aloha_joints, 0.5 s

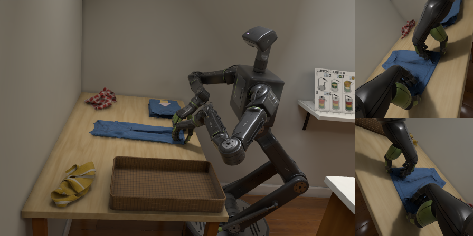R joints 64 41 -92 136 -156 73 -113, 357 -45 18, 8 3 -100, 84 54 8, 28, tips 15 25 125, 21 68 126, 4 68 125, -12 69 121, -27 71 109. L joints 45 48 -71 137 26 -73 50, 364 83 18, 9 -3 -100, -84 54 -9, 28, tips 15 -25 124, 21 -68 126, 4 -68 125, -12 -69 122, -28 -71 109. Torso joints 342. Base. Camera 550 1523 722, -9 -92 -38, -99 5 13
[0.788, 0.833, -1.233, 2.389, 0.456, -1.271, 0.876, 0.29, 0.015, -0.025, 0.124, 0.021, -0.068, 0.126, 0.004, -0.068, 0.125, -0.012, -0.069, 0.122, -0.028, -0.071, 0.109, 1.123, 0.716, -1.606, 2.367, -2.717, 1.280, -1.966, 0.30, 0.015, 0.025, 0.125, 0.021, 0.068, 0.126, 0.004, 0.068, 0.125, -0.012, 0.069, 0.121, -0.027, 0.071, 0.109, 0.342, 0.000, 0.000, 0.000]

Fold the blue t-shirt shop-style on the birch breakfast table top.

[0.780, 0.832, -1.236, 2.381, 0.445, -1.261, 0.875, 0.25, 0.015, -0.030, 0.124, 0.021, -0.066, 0.125, 0.004, -0.063, 0.125, -0.012, -0.064, 0.122, -0.028, -0.066, 0.109, 1.115, 0.713, -1.611, 2.357, -2.728, 1.272, -1.966, 0.24, 0.015, 0.030, 0.124, 0.021, 0.063, 0.126, 0.004, 0.063, 0.125, -0.012, 0.065, 0.121, -0.027, 0.066, 0.109, 0.342, 0.000, 0.000, 0.000]
